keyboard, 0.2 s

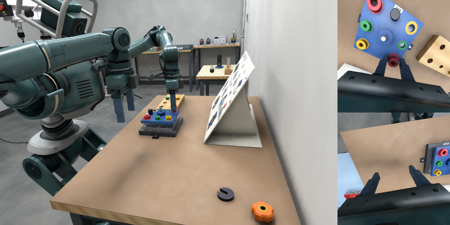R -145 231 607, -1 100 0, 16 0 99, 81. L -3 312 855, -1 100 0, 0 0 100, 33. Base. Camera 395, -3 37 93, 100 7 0

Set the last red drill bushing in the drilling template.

L> r3 w1 j1 z6
